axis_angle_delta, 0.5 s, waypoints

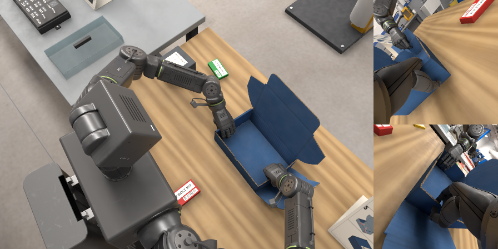R 477 -121 850, 9 -1 -100, 5 100 0, 0, tips 14 31 90, 16 43 91, 6 38 53, -8 35 47, -18 35 43. L 439 136 824, -1 -4 -100, 4 100 -4, 8, tips 14 -40 103, 17 -61 105, 3 -60 104, -11 -59 102, -24 -72 92. Base. Camera 84 -303 2034, 19 40 -90, 86 -51 -4

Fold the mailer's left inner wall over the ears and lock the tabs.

right position: -0.2 0.1 -1.0; rotation: -0.59 0.44 0.68 0.2; thumb: 0.4 2.1 -1.5; index: 0.5 -2.0 -1.7; middle: 0.0 0.0 0.0; ring: 0.0 0.0 0.0; little: 0.0 -0.1 0.1
left position: -0.1 0.0 -0.3; rotation: 0.47 0.85 -0.22 0.3; gripper: 0.0; thumb: 0.1 -0.4 -0.1; index: 0.0 0.2 0.0; middle: 0.0 0.0 0.0; ring: 0.0 0.4 -0.1; little: 0.1 0.0 0.0
base: 0.0 0.0 0.0
